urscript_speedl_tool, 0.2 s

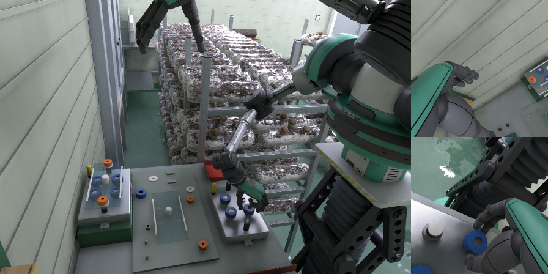R 193 660 712, 0 100 -1, 100 0 1, 41, tips 15 18 125, 24 75 125, 6 75 126, -10 40 66, -22 39 60. L -58 115 578, 0 100 0, 98 0 22, 96, tips 15 12 123, 21 -106 124, 4 -106 125, -13 -107 122, -28 -104 102. Base. Camera 720, 3 48 87, 100 -6 0

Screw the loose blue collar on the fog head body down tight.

speedl(in_tool([-0.003, -0.001, 0.006, 0.00, 0.00, 0.00]), a=5) # right
rq_move(161) # right
set_thumb([0.003, 0.027, -0.001]) # right
set_index([0.000, -0.020, 0.000]) # right
set_middle([0.000, -0.025, 0.000]) # right
set_ring([0.000, 0.000, 0.000]) # right
set_little([0.000, 0.000, 0.000]) # right
speedl(in_tool([0.000, 0.000, 0.000, 0.00, 0.00, 0.00]), a=5) # left
rq_move(0) # left
set_thumb([0.000, 0.000, 0.000]) # left
set_index([0.000, 0.000, 0.000]) # left
set_middle([0.000, 0.000, 0.000]) # left
set_ring([0.000, 0.000, 0.000]) # left
set_little([0.000, 0.000, 0.000]) # left
set_base([0.000, 0.000, 0.00])
